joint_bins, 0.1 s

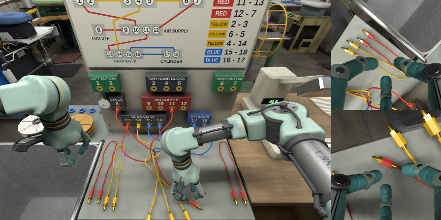R joints 81 17 -108 106 124 -107 81, 355 -94 935, -24 -28 -93, 68 64 -36, 28, tips 0 -15 144, 30 17 145, -13 8 144. L joints 94 57 -91 127 129 -120 0, 404 289 1099, 5 13 -99, 34 93 14, 27, tips 0 22 147, 18 -11 146, -18 -10 146. Torso joints 488. Base. Head 0 40. Camera 112 2 1532, 76 0 -65, 0 -100 0

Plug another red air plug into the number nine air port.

128 127 128 127 128 128 128 57 128 128 128 123 125 128 128 128 128 128 128 128 128 128 128 128 49 128 128 128 128 128 128 128 128 128 128 128 128 128 128 128
